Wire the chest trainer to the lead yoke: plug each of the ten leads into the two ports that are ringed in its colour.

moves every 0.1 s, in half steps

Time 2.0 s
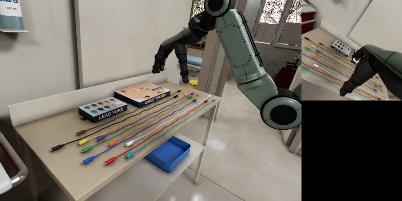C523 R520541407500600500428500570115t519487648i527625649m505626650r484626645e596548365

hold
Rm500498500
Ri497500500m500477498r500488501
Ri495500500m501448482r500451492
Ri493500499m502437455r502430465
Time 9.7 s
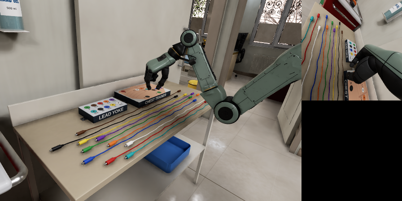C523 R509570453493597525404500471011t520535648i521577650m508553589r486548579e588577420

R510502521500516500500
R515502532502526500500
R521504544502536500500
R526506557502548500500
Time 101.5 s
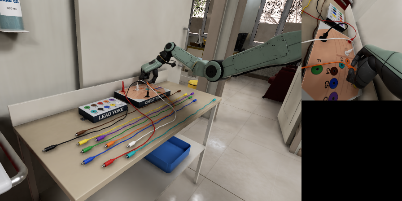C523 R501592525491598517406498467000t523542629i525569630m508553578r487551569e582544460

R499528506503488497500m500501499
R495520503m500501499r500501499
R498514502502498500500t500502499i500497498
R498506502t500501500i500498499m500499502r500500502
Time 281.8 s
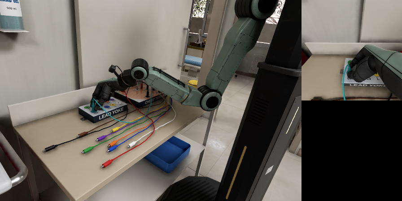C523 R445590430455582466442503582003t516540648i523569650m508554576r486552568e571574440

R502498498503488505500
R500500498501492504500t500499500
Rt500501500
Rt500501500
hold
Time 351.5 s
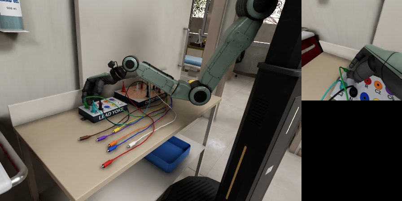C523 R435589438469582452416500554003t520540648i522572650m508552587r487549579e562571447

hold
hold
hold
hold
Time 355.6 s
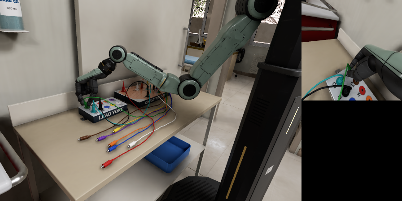C523 R434589435496597478401499514000t520543648i522569650m508554576r487551567e547564445

R501500515469514503500
R501502515466514505500
R503504513468514505500
R505504513468516505500
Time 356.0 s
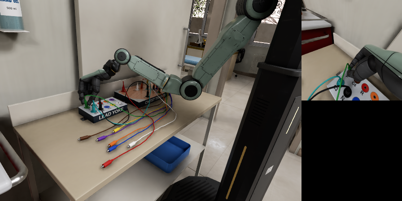C523 R434589437489589455403501525000t520543648i522569650m508554576r487551567e551566449

R503504513472514506500
R504504509476510507500
R503506507481508504500
R503504507487506503500
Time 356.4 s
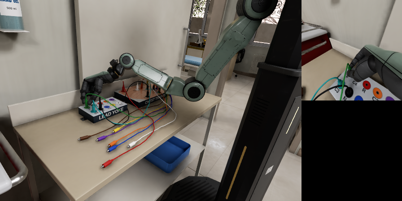C523 R434589438482579442405502532000t520543648i522569650m508554576r487551567e556568451

R502502502493504503500
hold
hold
hold
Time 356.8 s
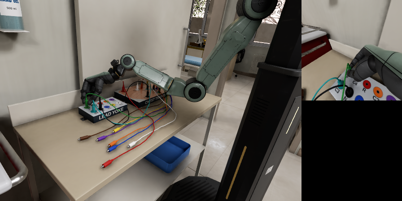C523 R435590438480578441406502534000t520543648i522569650m508554576r487551567e558569452

R500504500t502518494i503482493
R500506498t502520493i503480492
R500508498t502521493i503480492
R500510500
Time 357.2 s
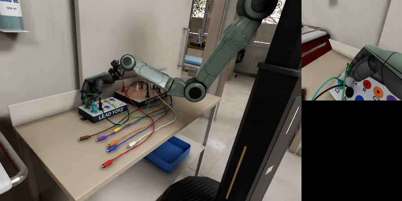C523 R434590438480578441406502534000t520544648i522569649m508554576r487551567e558569452

R502510500
R502512498
hold
hold
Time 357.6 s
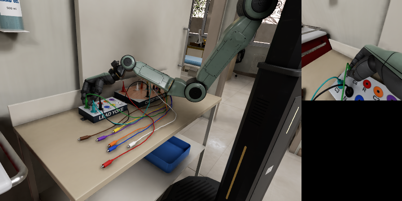C523 R435590438480578440406501534000t521544648i522569650m508554576r487551567e558569452

R500512498t502524491i504476490
R502514498t502527489i505473488
R502514498t501528488i503472487
R500514500
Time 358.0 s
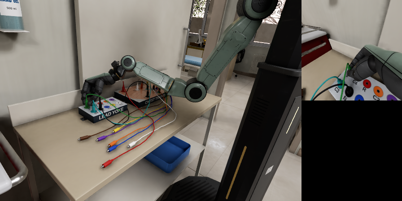C523 R435591438480578440406501534000t521544648i522569649m508554576r487551567e558569452

Rt502528488
hold
R500514498
hold
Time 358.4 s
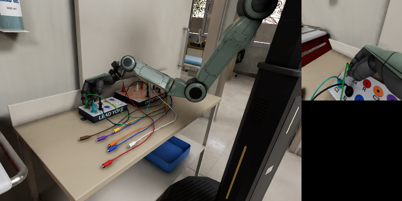C523 R435591438480578440406501534000t521544648i524569650m508554576r487551567e558569452

Rt502531486i504468484
R500516498t503533484i505466482
R500518498t503534484
R502520498
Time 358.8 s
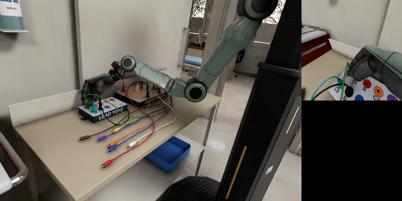C523 R435591438479578440406501534000t521544648i522569649m508554576r487551567e558569452

R502522498
hold
hold
R501522496t503537482i507463480
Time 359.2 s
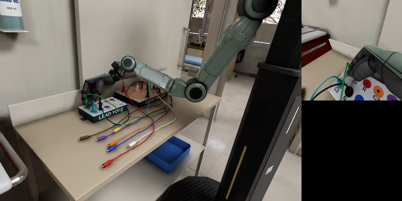C523 R435591438479577440406501534000t521544648i522569649m508554576r487551567e558569452

R501524494t504539481i508462479
R502524492t504540479i508461478
R504526493
R505526495
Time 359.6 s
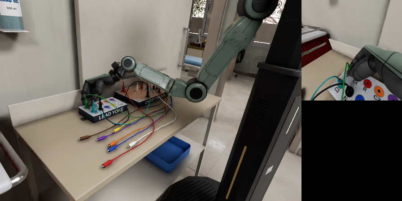C523 R435591438479577440406500534000t522545648i522569649m508554576r487551567e558569451

R505528497
R504528499
R506526501
R504526501
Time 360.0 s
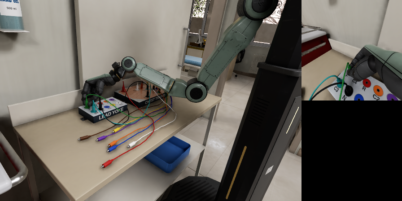C523 R435592439479577440406501534000t522545648i522569649m508554576r487551567e559569452

R502522500
R502518498
R503518497
R503520495
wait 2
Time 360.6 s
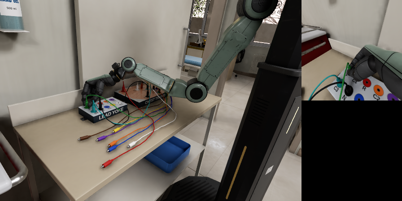C523 R435592439479577440406500534000t522545648i522569649m508554576r487551567e559569451

R503510497t502521492i504479491
R503504497t500499500i500499500
R501502496i499500500
Ri499500500
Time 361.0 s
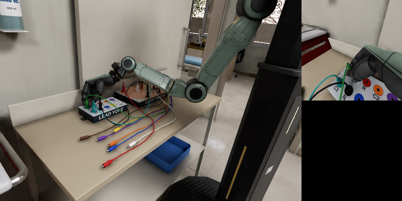C523 R435592438480578441406502534000t522543648i522571650m508554576r487551567e559569451

R502496500502502498500t500500499
R503486505504504499500t500499500i500500499
R502474509506504499500t500496500i499502499
R504462511508504500500t500497500
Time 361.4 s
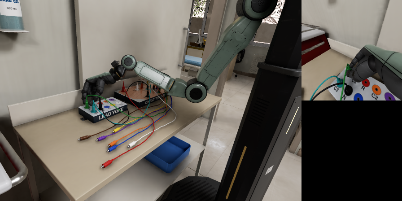C523 R436589439479580443407501536002t521542648i522572649m508554576r487551567e559569451

R503450507519494496500t500497500m500500502r500499502
R503440497528482494500t499497501r500498506
R500442482534470494500i500501501m500499508r500497508
R501452469540458495500t499498501m500499505r500498508
